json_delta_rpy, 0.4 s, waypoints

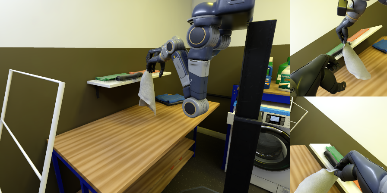R 512 -81 1276, 39 12 -91, 87 27 40, 0, tips 14 40 125, 22 51 126, 4 52 126, -13 47 122, -27 49 109. L 375 61 1232, 30 -26 -92, -88 30 -37, 50, tips 15 -14 124, 21 -79 125, 4 -80 125, -12 -80 121, -28 -82 109. Base. Camera -78 888 1354, 53 -80 -28, -84 -54 -3

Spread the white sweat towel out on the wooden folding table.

{"right": {"position": {"x": 0.0, "y": 1.6, "z": 0.5}, "rotation": {"roll": -0.2, "pitch": 0.0, "yaw": 0.0}, "thumb": {"thumb_x": 3.7, "thumb_y": 30.7, "thumb_z": -14.3}, "index": {"index_x": -2.2, "index_y": -19.0, "index_z": -9.0}, "middle": {"middle_x": 0.8, "middle_y": -10.2, "middle_z": -5.4}, "ring": {"ring_x": 0.0, "ring_y": -0.1, "ring_z": 0.0}, "little": {"little_x": -0.7, "little_y": 0.4, "little_z": -0.1}}, "left": {"position": {"x": -0.1, "y": 1.6, "z": 0.0}, "rotation": {"roll": -0.2, "pitch": 0.0, "yaw": 0.0}, "grip": 0.53, "thumb": {"thumb_x": 0.1, "thumb_y": 0.3, "thumb_z": 0.0}, "index": {"index_x": 0.0, "index_y": 0.1, "index_z": -0.2}, "middle": {"middle_x": 0.1, "middle_y": 0.4, "middle_z": -0.5}, "ring": {"ring_x": 0.0, "ring_y": 0.2, "ring_z": 0.0}, "little": {"little_x": 0.0, "little_y": 0.2, "little_z": 0.0}}, "base": {"forward": -51.3, "left": -77.7, "turn_left": -5.5}}
